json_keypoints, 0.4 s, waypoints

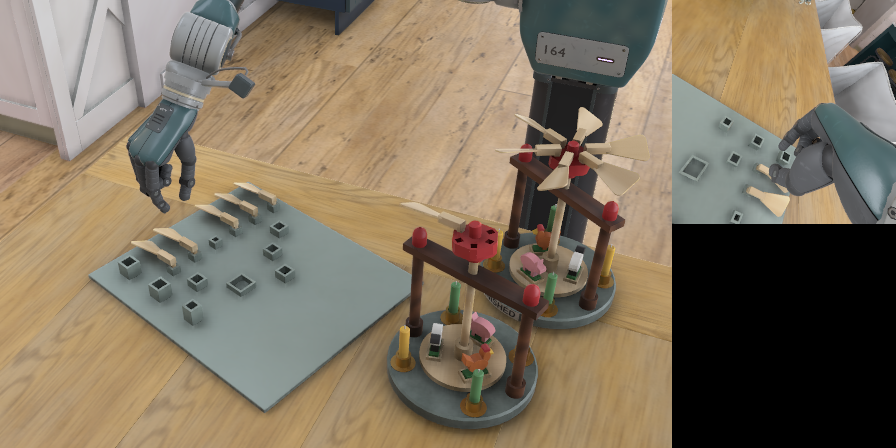R 520 -462 149, 0 7 -100, 94 -33 -2, 10, tips 15 29 124, 15 65 126, 6 43 74, -10 40 66, -22 40 59. Base. Camera 1322 144 869, -72 -32 -62, -40 92 0
{"arm": {"points": [519.5, -470.6, 268.4, 506.0, -456.8, 149.1, 533.9, -466.5, 148.5], "thumb": [15.1, 29.5, 124.0], "index": [15.0, 65.0, 125.7], "middle": [5.9, 43.2, 74.4], "ring": [-9.6, 40.2, 65.7], "little": [-21.7, 39.5, 59.4]}, "base": [0.0, 0.0, 0.000]}

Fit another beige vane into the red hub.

{"arm": {"points": [519.7, -495.1, 193.8, 508.5, -480.1, 74.3, 536.9, -489.9, 74.2], "thumb": [15.2, 29.4, 124.0], "index": [14.7, 64.8, 125.7], "middle": [5.7, 43.4, 74.7], "ring": [-9.7, 40.3, 65.7], "little": [-21.5, 39.6, 58.9]}, "base": [-0.1, -0.1, 0.000]}
